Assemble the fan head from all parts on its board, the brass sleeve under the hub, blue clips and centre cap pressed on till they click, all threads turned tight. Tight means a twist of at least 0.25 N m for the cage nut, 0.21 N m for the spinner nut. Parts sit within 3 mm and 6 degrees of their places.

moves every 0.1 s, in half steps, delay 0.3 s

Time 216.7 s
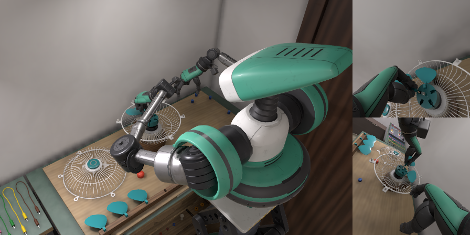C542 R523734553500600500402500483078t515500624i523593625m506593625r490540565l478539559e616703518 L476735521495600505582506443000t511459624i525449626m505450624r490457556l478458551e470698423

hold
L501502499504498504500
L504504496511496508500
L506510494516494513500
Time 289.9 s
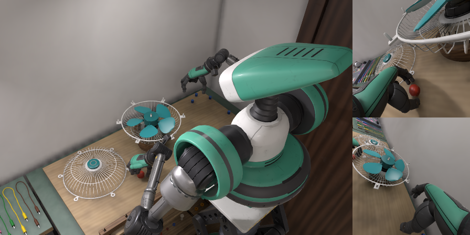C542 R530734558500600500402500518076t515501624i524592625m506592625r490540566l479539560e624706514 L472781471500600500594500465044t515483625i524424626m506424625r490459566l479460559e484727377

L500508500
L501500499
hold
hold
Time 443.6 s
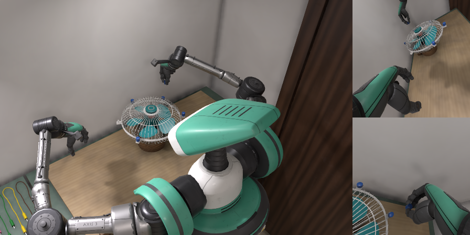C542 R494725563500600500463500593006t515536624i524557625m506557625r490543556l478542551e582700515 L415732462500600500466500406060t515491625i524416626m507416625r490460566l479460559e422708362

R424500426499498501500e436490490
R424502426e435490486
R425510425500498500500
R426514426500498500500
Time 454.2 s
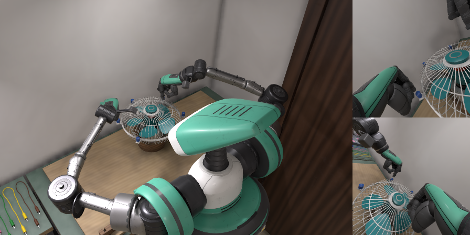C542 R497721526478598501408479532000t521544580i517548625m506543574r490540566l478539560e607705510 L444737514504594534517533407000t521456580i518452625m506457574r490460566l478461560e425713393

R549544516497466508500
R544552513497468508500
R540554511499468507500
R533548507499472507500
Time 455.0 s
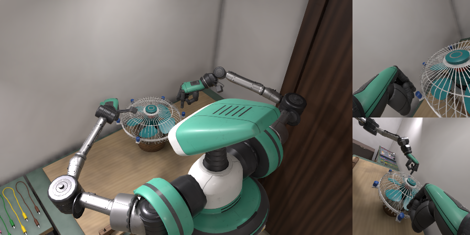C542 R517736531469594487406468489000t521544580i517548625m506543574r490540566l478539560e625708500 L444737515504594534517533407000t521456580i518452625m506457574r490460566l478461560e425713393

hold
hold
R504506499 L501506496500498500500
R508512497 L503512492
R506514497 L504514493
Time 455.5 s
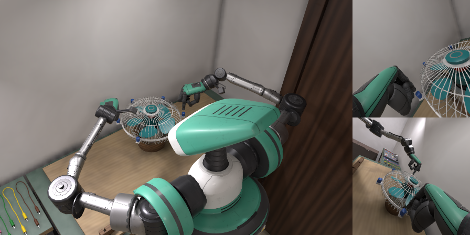C542 R518739531469594486407467485000t521544580i517548625m506543574r490540566l478539560e625708499 L444737514504594534517533407000t521456580i518452625m506457574r490460566l478461560e425713393

R501512499 L503512497
R499512499 L500514500
R500510500 L499514499
R500510500 L499514499
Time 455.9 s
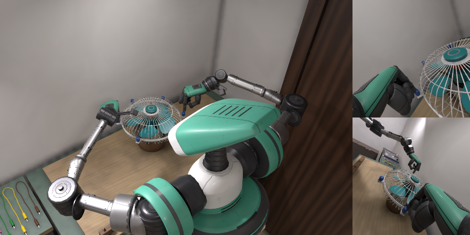C542 R519741531469594486407467485000t521544580i517548625m506543574r490540566l478539560e626708499 L445739513503594534518533407000t521456580i518452625m506457574r490460566l478461560e425714392

R500512500 L499516499
R499516501499500499500 L497522500
R499520504 L496526501
R497524506 L494532503i500502499
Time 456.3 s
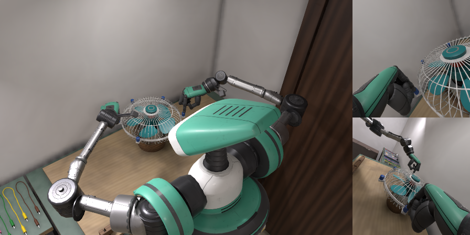C542 R519742531469594486407467486000t521544580i517549625m506543574r490540566l478539560e626708499 L445741513503594535517534408000t521456580i517451625m506457574r490460566l478461560e425715392

R497526506i500498499 L494536503
R497526506i500497499 Li500503499
Li501506498
L494536506i501507498
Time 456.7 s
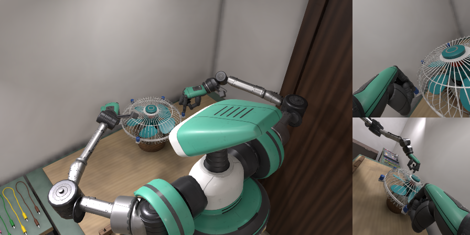C542 R519743531468594486407466486000t521544580i517549625m506543574r490540566l478539560e625708499 L445741513503593537517536408000t521456580i517450625m506457574r490460566l478461560e425716392

Ri501496499 Li500504499
R497522506 L494532506i500505498
R497506503 L494516506
R494486506499502496500 L496496504i500504499
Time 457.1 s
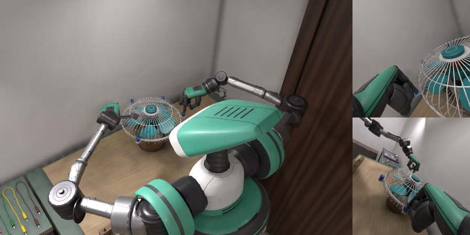C542 R519743531467594486407466486000t521544580i517549625m506543574r490540566l478539560e625708499 L445741513503593537517536408000t521456580i517450625m506457574r490460566l478461560e425717391

R482466518500510497500 L504480493494508500500i500502499
R467452533500520500500 L517468480499518501500i500502499
R455462545500530500500i499501500 L525472469501526501500i500499501e493482476
R446480557500534500500i499502501 L530488465500530500500i499497501
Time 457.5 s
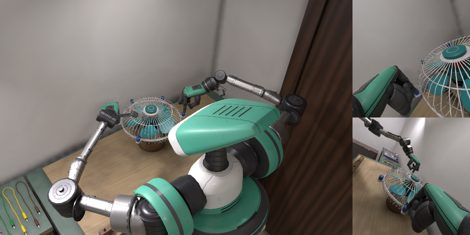C542 R518741532469594485406467487000t521544580i518546624m506543574r490540566l478539560e625709499 L445741514504594534517533407000t521456580i518455624m506457574r490460566l478461560e425716392

R442494564500534500500i500502501e455502528 L528498466499532499500
R439504566501536499500 L530502467499534499500
R441510562503536500500i500501500 L531500466499536499500i500498501
R448514555501532501500 L533500465499534499500t500499500i500498501
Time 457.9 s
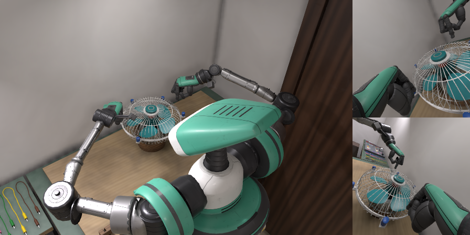C542 R508735543467594492406467507000t521544580i517546624m506543574r490540566l478539560e619710504 L450736507509594533498533406000t521456580i518454624m506457574r490460566l478461560e423713388

R460516542501524501500 L533500465501534499500
R475516528503518500500 L533498465501534499500
R489510514i500502501 L531500466500534500500
R496502504500504500500 L531500466499534499500
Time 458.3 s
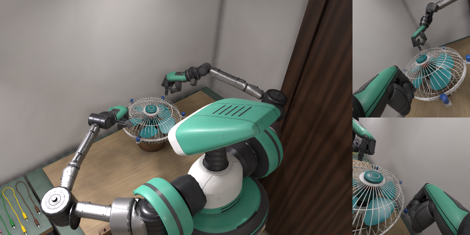C542 R497737556466594500410467529000t521544580i518545624m506543574r490540566l478539560e609711509 L457736499517594529475533409000t521456580i518453624m506457574r490460566l478461560e423714383

L531500466499534499500
Ri499501500 L528500469500532500500e500504500
L523500477500524500500
L516500484499516499500
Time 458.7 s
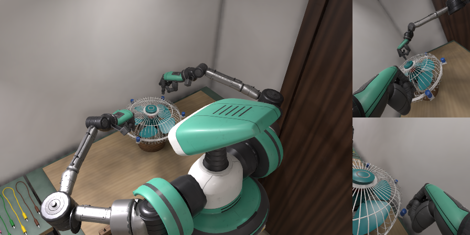C542 R494738559466594502412467535000t521544580i518547624m506543574r490540566l478539560e605711510 L464736492525594524453533418000t521456580i518452624m506457574r490460566l478461560e423717381

L508500492499508499500
hold
hold
R500508500501500501500 L497508497
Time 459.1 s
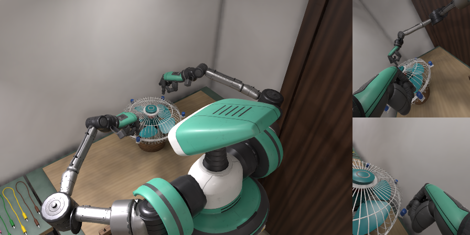C542 R494738559466594503412467535000t521544580i518545624m506543574r490540566l478539560e605711510 L469736487528594520440533427000t521456580i518452624m506457574r490460566l478461560e423718381

R500516503 L497516494
R501518501 L497518494499502501500
R500514500 L500516497
R500514500 L500512500500500500500
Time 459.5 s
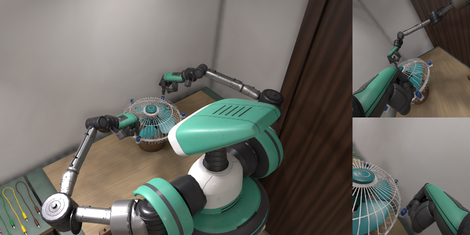C542 R494739559466594503412467534000t521544580i518545624m506543574r490540566l478539560e605712510 L468737487528594519440533427000t521456580i518452624m506457574r490460566l478461560e423719381

R500514500 L500510500
R500512500i500502501 L500510500
R500518500 L499512501
R499522501i500502501 L499516501i499500500
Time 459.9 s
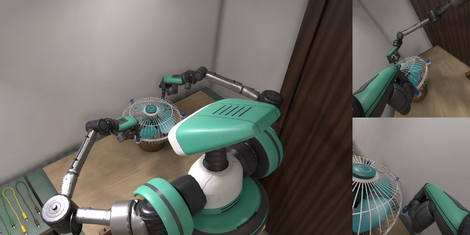C542 R494743559465594503412466534000t521544580i518545624m506543574r490540566l478539560e606713510 L468741486528594519440533427000t521456580i518452624m506457574r490460566l478461560e423720380

R500528503i499502501 L497520503
R497532503 L496524504
R497536503 L496526504
L494526506
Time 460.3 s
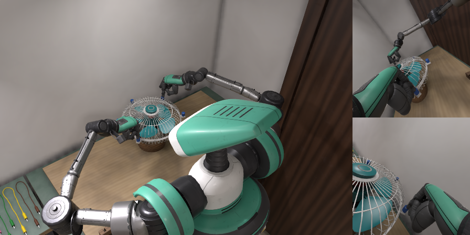C542 R494743559464593504413465534000t521544580i517548625m506543574r490540566l478539560e606713510 L468741486528594520440534427000t521456580i517451625m506457574r490460566l478461560e423720380

R499536504
Ri500501500 Li500502499
hold
R496536504i500502501 Li500503499
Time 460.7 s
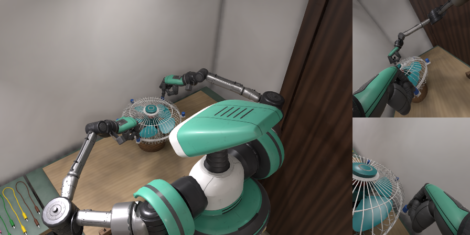C542 R494743559463593505413464534000t521544580i517548625m506543574r490540566l478539560e606713510 L468741486528594521440534428000t521456580i517451625m506457574r490460566l478461560e423721380

R496540504i499503501 L494532506i500501500
R497546506e496502501 L494536506i500504499
R497550506e496502501 L493540507
R496554507 L492542508
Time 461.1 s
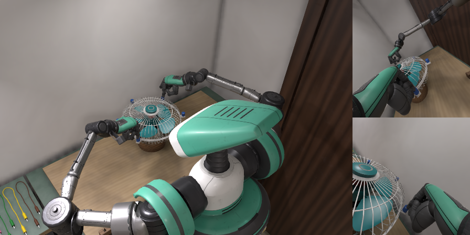C542 R495743559463593505413464534000t521544580i517548624m506543574r490540566l478539560e606714510 L468741486529594521440534428000t521456580i517450625m506457574r490460566l478461560e423721380

R496556507 L492544508i501505498
Li501506498
Li501507498
Li501506498
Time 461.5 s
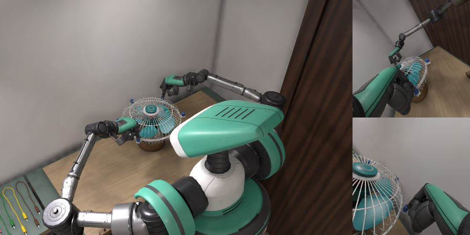C542 R495743558462592505414463534000t521544580i517549625m506543574r490540566l478539560e606713510 L468741485529593522440535428000t521456580i517449625m506457574r490460566l478461560e423721380

R492552508 L493540510i501508497
R493534507i500499500 L494524508i501508497
R492514506 L497502508
R486486503497498492500i500498499 L510478510494504503500
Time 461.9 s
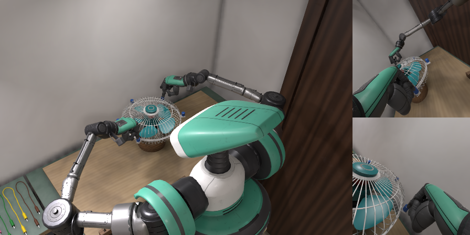C542 R495743558462592505414463534000t521544580i517550625m506543574r490540566l478539560e606713510 L468741485529593522440536428000t521456580i517450625m506457574r490460566l478461560e423722379

R476462496499496493500 L530456510497508500500i501506498
R448450487500492494500 L561454513500516500500i500499501e506478548
R421464480499490493500i500499500 L583468516500522500500i499496502e511484562
R402482479497488492500i500498500 L595488521500526500500e518494569
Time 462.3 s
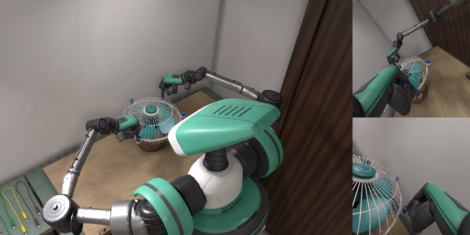C542 R493741559466594503412467534000t521544580i517548624m506543574r490540566l478539560e605713510 L469739487528594518439533428000t521457580i518456623m506457574r490460566l478461560e423720381

R398498480496488490500i500499500 L593502525500526500500
R400508482499488490500i500501500 L591510525500524500500
R411514482500488492500e402492499 L585516520500522500500
R432514486500490494500e428492493 L566516513500518500500
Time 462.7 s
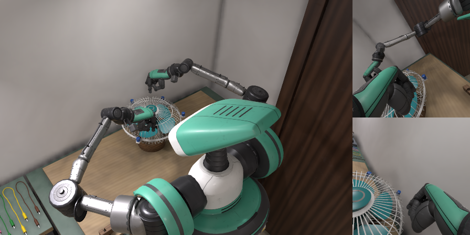C542 R476735555471596499408472527000t521544580i517547624m506543574r490540566l478539560e590711514 L487733490531594513427533439000t521456580i517453624m506457574r490460566l478461560e425718393

R456514490500494497500i500502501 L544514507501512499500
R477510494i500502501 L521510504
hold
L500502500500500500500
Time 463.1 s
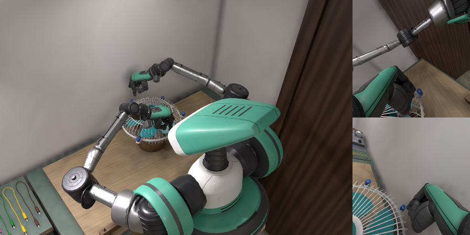C542 R459737552477597495404478520000t521544580i518546624m506543574r490540566l478539560e569709515 L503736494532594508419532451000t521456580i517453624m506457574r490460566l478461560e432719406

hold
R501504501 L499502499
R503510503 L497508497
R503516503 L499514496
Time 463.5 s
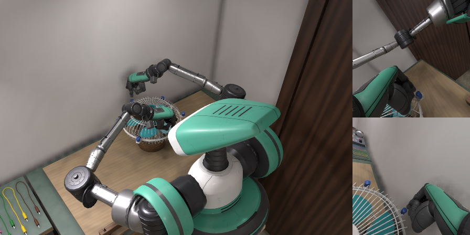C542 R457738551477597495404478519000t521544580i518548625m506543574r490540566l478539560e566709514 L505737494533594508419533452000t521456580i517453624m506457574r490460566l478461560e433720408

R501516501 L500516497
R501514499 L500514497
R501516499 L500514500
R500516500499500499500 L500514500
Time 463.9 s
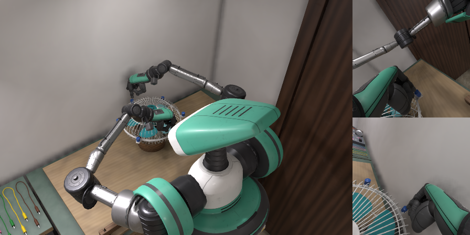C542 R458741552477597495404478519000t521544580i518548625m506543574r490540566l478539560e567710514 L505739494533594508419533452000t521456580i517453624m506457574r490460566l478461560e433721407

R501518501 L499514501i500502500
R500524503 L496518501
R500532503i499500500 L496524504i500501500
R499536504i499500500 L494526506i500499500
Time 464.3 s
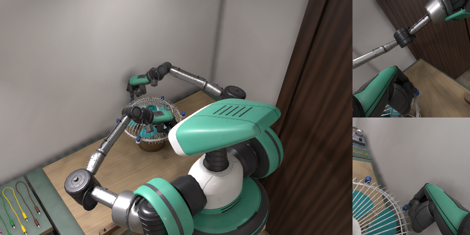C542 R458742551477597495404478519000t521544580i518548624m506543574r490540566l478539560e567711514 L505741494533594508419533452000t521456580i517453624m506457574r490460566l478461560e433722407

R500536506 L494528506
hold
R500536506 Li500498501
Li499498501
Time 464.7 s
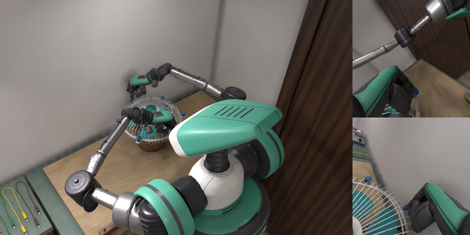C542 R458743551475597496405477519000t521544580i517548625m506543574r490540566l478539560e567712514 L504741494534594509419534452000t521456580i517451625m506457574r490460566l478461560e433723407

R500532506 L497524506i500499501
R501516504 L500506506i500503499e499490501
R504496504 L496484504497500503500
R521476504500496494500 L472464497497490506500
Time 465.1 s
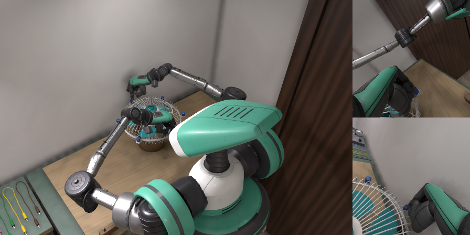C542 R458743551475597496405476519000t521544580i517548625m506543574r490540566l478539560e567712514 L504741494534594509419534452000t521456580i517450625m506457574r490460566l478461560e433723406

R545458506503492494500 L442454487497480508500
R571456503503490494500 L419462479496474513500i500499500
R588468503503488492500 L408476476494472514500
R596484508503486492500e565488503 L400486479492470514500e473466442
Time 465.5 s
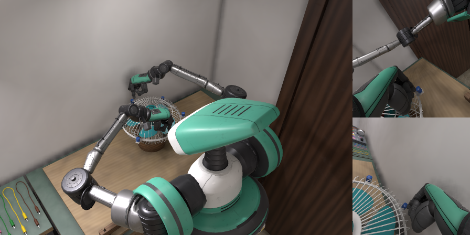C542 R461740553479598495404480518000t521544580i517548625m506543574r490540566l478539560e568711514 L500737494531595509420531448000t521456580i517453624m506457574r490460566l478461560e431720406

R598494510501484490500 L398494480490470513500i500501500e477468443
R598498510501486490500 L398498480490470513500i500500501
R599500508503486492500 L400500479490470513500
R599500508503486492500 L398500480492470514500
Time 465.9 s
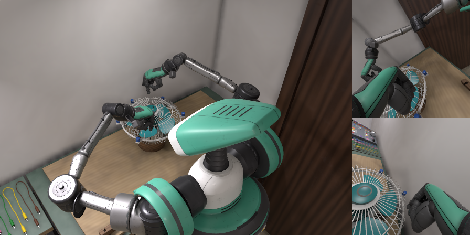C542 R480734554484599496402485508000t521544580i517548625m506543574r490540566l478539560e580708515 L479732489519598510431521431000t521456580i517452624m506457574r490460566l478461560e425713394

R599500508503484492500 L401500480490470513500
R599500508501484490500 L402500482490470513500
R598500510503486489500 L407500483490472513500e496480473
R593500508504486490500e549490484 L426500486492478508500e499482482
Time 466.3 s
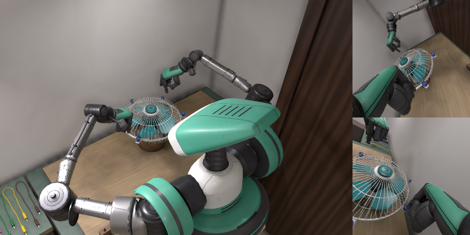C542 R501734556491600497400491498000t521544580i517548625m506543574r490540566l478539560e594708514 L457732485508599507447510416000t521456580i518453624m506457574r490460566l478461560e422709384

R586500507504488493500 L451500490494486506500
R569500507503490494500 L475500494497494503500
R547502504500492494500 L493500499499498501500
R523502503
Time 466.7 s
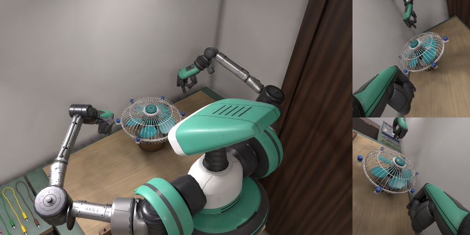C542 R521734558497600500401497487000t521544580i517548625m506543574r490540566l478539560e605707511 L439732481501600501463501407000t521456580i518453624m506457574r490460566l478461560e421706378

R507500501
hold
hold
hold
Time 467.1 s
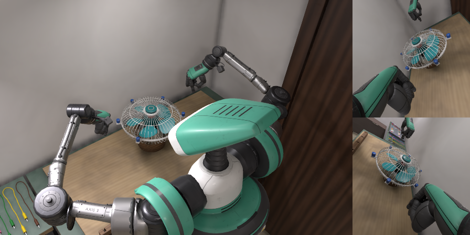C542 R530734558500600500401500483000t521544580i517548625m506543574r490540566l478539560e610706509 L437732481500600500465500406000t521456580i518453624m506457574r490460566l478461560e421705378

hold
Lt500500502i499496501m500500501
Lt499502517i499482504m499499511r500501505l500500501
Lt497519538i499463504m498489532r499499525l501503514
Lt495542541i503449500m498460546r498473550l499490538
Lt495553526i504461498m498441538r498445550l495457547
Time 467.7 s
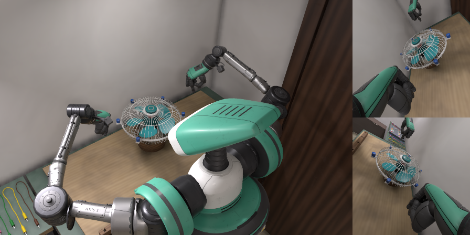C542 R530734558500600500401500483000t521544580i517548625m506543574r490540566l478539560e610706509 L437732481500600500465500406000t521456581i517452625m506457575r490460566l478461560e421705378

Li504471495m500455519r498436529l493438530
Lt499520498m500471503r499461507l496445505
Lt500507498r500480498l499476495
Ll500489494
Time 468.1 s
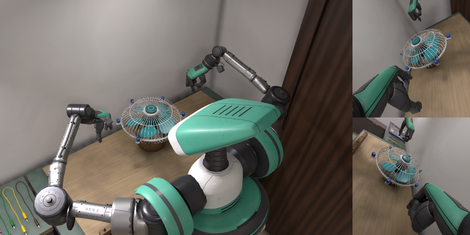C542 R530734558500600500401500483000t521544580i517548625m506543574r490540566l478539560e610706509 L437732481500600500465500406076t515500626i519407628m504412625r488425621l476439607e421705378

hold
Rt499501506i499507502m500500503 Lm500499500
Rt498493527i499525504m499504520r499499511l500499504
Rt496470542i500543503m498526543r499505534l501499523
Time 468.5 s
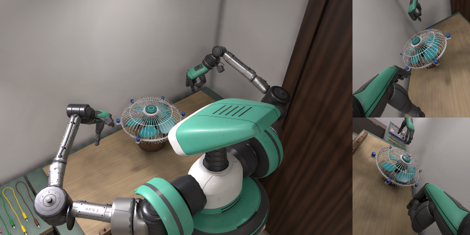C542 R530734558500600500401500483000t521544580i517548625m506543574r490540566l478539560e610706509 L437732481500600500465500406096t515512623i521396625m504394625r488394622l473401605e421705378

Rt495452536i504548498m498549545r497540553l497522545
Rt496451517m499557530r499567543l493557541
Rt498469502i502520495m500536509l492563520
Rt499485498i502510497m500520501r498529502l497541499
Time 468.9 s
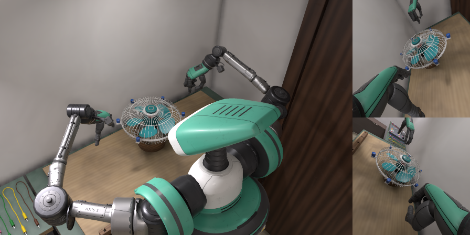C542 R530734558500600500401500483021t518530615i516577629m505554607r488540589l479536574e610706509 L437732481500600500465500406096t515512623i521396625m504394625r488394621l473399604e421705378

Rr499510498l501514495
Rl501508496
hold
hold
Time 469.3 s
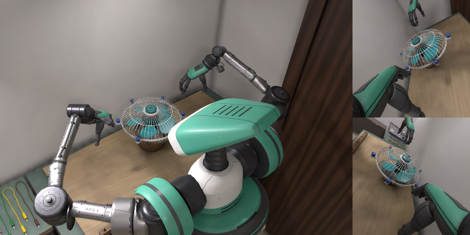C542 R530734558500600500401500483096t515488623i520602625m504603625r488603623l471598606e610706509 L437732481500600500465500406096t515512623i521396625m504394625r488394621l473399604e421705378

hold
hold
hold
hold
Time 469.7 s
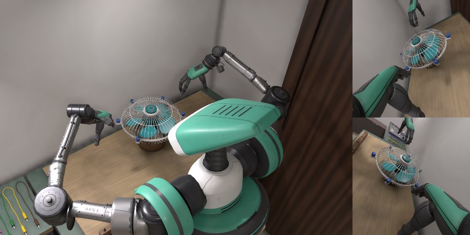C542 R530734558500600500401500483096t515487623i521603625m504606626r487606622l472604602e610706509 L437732481500600500465500406096t515512623i521396625m504394625r488394621l473399604e421705378

hold
hold
hold
hold
